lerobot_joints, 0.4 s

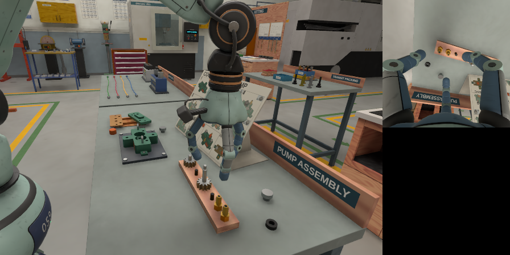R joints 21 20 96 4 57 -100, 456 -173 172, -1 1 -100, 22 98 1, 78, tips 0 -53 147, 38 22 147, -38 22 147. Torso joints 274. Base. Camera 263 -536 409, 32 87 -38, 94 -33 2
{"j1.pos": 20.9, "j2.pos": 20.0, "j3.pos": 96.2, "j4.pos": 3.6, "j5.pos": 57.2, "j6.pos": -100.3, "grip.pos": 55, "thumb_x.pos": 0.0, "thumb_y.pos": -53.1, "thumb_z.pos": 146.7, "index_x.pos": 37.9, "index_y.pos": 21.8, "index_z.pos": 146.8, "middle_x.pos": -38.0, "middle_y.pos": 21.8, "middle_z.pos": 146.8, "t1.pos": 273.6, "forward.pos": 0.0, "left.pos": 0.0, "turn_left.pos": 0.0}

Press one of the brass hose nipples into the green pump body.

{"j1.pos": 22.4, "j2.pos": 27.5, "j3.pos": 92.7, "j4.pos": 3.9, "j5.pos": 53.2, "j6.pos": -99.8, "grip.pos": 31, "thumb_x.pos": 0.0, "thumb_y.pos": -36.3, "thumb_z.pos": 146.7, "index_x.pos": 21.2, "index_y.pos": 12.5, "index_z.pos": 146.9, "middle_x.pos": -21.3, "middle_y.pos": 12.5, "middle_z.pos": 146.9, "t1.pos": 273.6, "forward.pos": -0.2, "left.pos": -0.1, "turn_left.pos": 0.0}
